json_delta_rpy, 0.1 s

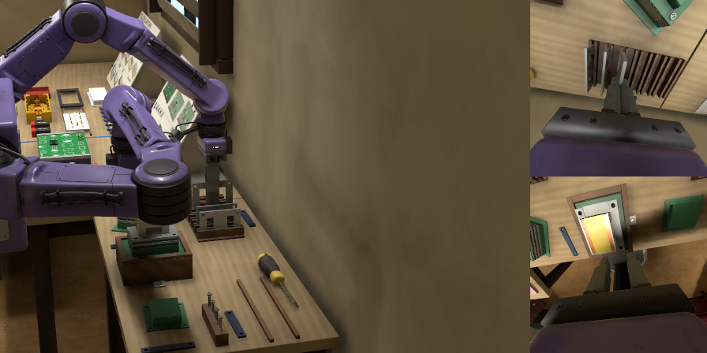R 338 -16 930, 1 0 -100, -1 -100 0, 32. L 556 200 875, 0 -4 -100, 2 100 -4, 5. Base. Camera 120 -1618 1591, 28 90 -35, 96 -29 2

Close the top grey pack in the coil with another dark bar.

{"right": {"position": {"x": 13.6, "y": -18.3, "z": -2.7}, "rotation": {"roll": 0.1, "pitch": 0.2, "yaw": -4.9}, "grip": 0.23}, "left": {"position": {"x": -12.1, "y": -3.2, "z": 6.3}, "rotation": {"roll": -7.0, "pitch": 0.1, "yaw": 0.0}, "grip": 0.00}}
